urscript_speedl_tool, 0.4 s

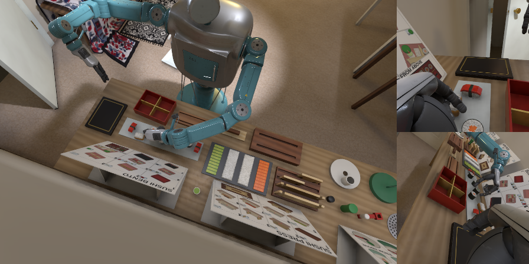R -436 833 650, 0 100 0, 73 0 -68, 96, tips 15 -12 123, 21 106 124, 4 106 125. L -155 906 383, -15 80 59, 97 0 25, 27, tips 15 -17 124, 15 -76 125, 6 -44 74. Base. Camera 969, 6 92 38, 100 -7 0

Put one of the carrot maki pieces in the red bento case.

speedl(in_tool([0.000, 0.000, 0.000, 0.00, 0.00, 0.00]), a=5) # right
rq_move(0) # right
set_thumb([0.000, 0.000, 0.000]) # right
set_index([0.000, 0.000, 0.000]) # right
set_middle([0.000, 0.000, 0.000]) # right
speedl(in_tool([-0.017, -0.013, 0.054, 0.00, 0.00, 0.00]), a=5) # left
rq_move(183) # left
set_thumb([0.000, 0.000, 0.000]) # left
set_index([0.000, 0.000, 0.000]) # left
set_middle([0.000, 0.000, 0.000]) # left
set_base([0.000, 0.000, 0.000])
